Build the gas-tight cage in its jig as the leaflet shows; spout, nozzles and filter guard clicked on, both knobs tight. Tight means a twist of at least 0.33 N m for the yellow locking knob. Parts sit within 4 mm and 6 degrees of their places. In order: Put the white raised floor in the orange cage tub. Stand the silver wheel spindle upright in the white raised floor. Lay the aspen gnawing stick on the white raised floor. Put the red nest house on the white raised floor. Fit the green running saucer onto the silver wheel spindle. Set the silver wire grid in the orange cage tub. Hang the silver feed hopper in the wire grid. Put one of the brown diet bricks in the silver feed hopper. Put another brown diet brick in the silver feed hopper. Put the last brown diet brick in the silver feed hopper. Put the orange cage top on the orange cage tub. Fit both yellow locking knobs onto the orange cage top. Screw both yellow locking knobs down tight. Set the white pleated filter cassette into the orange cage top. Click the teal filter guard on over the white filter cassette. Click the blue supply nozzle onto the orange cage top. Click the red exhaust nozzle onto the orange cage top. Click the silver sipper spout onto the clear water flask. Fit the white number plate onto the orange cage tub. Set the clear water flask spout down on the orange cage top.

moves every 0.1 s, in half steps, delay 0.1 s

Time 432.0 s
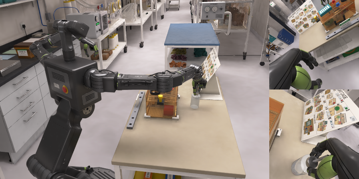C526 R589680601497600503558500582026t514527624i524568625m506568625r490543556l478542551e527626525 L410639691500600500400500502034t515478624i524429625m506429625r490459566l478461559e320616672

Rt501515496
Rt502518495i499490497m500493498
R499498498t502520494i499489497m500492498
R499504498
R497508499
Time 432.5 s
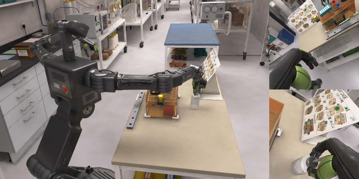C526 R589680601497600503558500582026t514527624i524568625m506568625r490543556l478542551e527626525 L410639691500600500400500502034t515478624i524429625m506429625r490459566l478461559e320616672

R497508499t502519494
R499506498t501511497i499493498m500495498
Rt500502500i500499500m500499500
Rt500498500i500502500m500502500
Rt500497500i500504500m500504500
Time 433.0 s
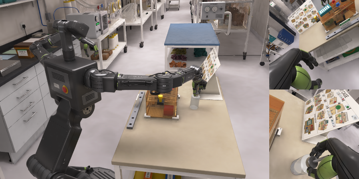C526 R589682601497600503558500582027t515526624i524568625m506568625r490543556l478542551e527627525 L410639691500600500400500502034t515478624i524429625m506429625r490459566l478461559e320616672

Rt500492500i500508500m500508500r500499501l500499501
Rt500491500i499509500m500508500r500499502l500500503
Rt500494500i499505500m500504500r500498506l500499504
Rr500499504l501498506
R497492499t501500500i500499500r500497504
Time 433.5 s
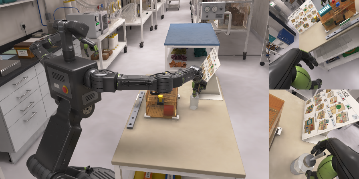C526 R589683601497600502557500582045t514517624i524577625m506577625r490542558l478542553e527627525 L410639691500600499400500502034t515478624i524429625m506429625r490459566l478461559e320616672

R497478499r500498503l500499502e501486502 Le500500500
R497458499r500499503l500500502
R499432498r500500502
R496414500
R488408499500498500500r500501502
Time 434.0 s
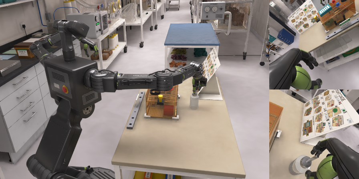C526 R589672601497600503558500582044t515517624i524576625m506576625r490539564l478540559e527621524 L410639691500600500400500502034t515478624i524429625m506429625r490459566l478461559e320616672

R471414493500490500500l501499501
R442422487500480500500
R413432482500470500500e486478443
R398440478499466498500
R391448476499464498500
